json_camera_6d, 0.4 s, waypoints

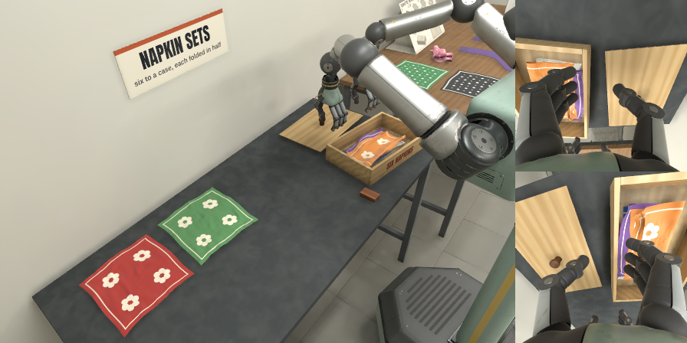R 426 -281 1500, 9 76 64, 62 46 -63, 54, tips 0 -28 145, 23 44 147, 0 44 147, -23 44 146. L 274 -197 1418, 9 76 65, -62 -46 63, 54, tips 0 28 145, 23 -44 146, 0 -44 146, -23 -45 147. Base. Camera 934, -9 -76 -64
{"right": {"position": [0.426, -0.281, 1.500], "rotation": [0.779, -0.452, 0.434, 0.621, 0.461, -0.634], "gripper": 0.054, "thumb": [0.000, -0.028, 0.145], "index": [0.023, 0.044, 0.147], "middle": [0.000, 0.044, 0.147], "ring": [-0.023, 0.044, 0.146]}, "left": {"position": [0.274, -0.197, 1.418], "rotation": [-0.776, 0.458, -0.433, -0.624, -0.464, 0.629], "gripper": 0.054, "thumb": [0.000, 0.028, 0.145], "index": [0.023, -0.044, 0.146], "middle": [0.000, -0.044, 0.146], "ring": [-0.023, -0.045, 0.147]}, "base": [0.000, 0.000, 0.000]}

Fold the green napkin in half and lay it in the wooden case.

{"right": {"position": [0.424, -0.281, 1.499], "rotation": [0.778, -0.456, 0.432, 0.621, 0.461, -0.633], "gripper": 0.054, "thumb": [0.000, -0.028, 0.145], "index": [0.023, 0.045, 0.147], "middle": [0.000, 0.043, 0.147], "ring": [-0.023, 0.044, 0.146]}, "left": {"position": [0.271, -0.195, 1.417], "rotation": [-0.776, 0.462, -0.430, -0.625, -0.464, 0.628], "gripper": 0.055, "thumb": [0.000, 0.028, 0.145], "index": [0.023, -0.044, 0.146], "middle": [0.000, -0.045, 0.146], "ring": [-0.023, -0.045, 0.146]}, "base": [0.012, 0.064, 0.016]}
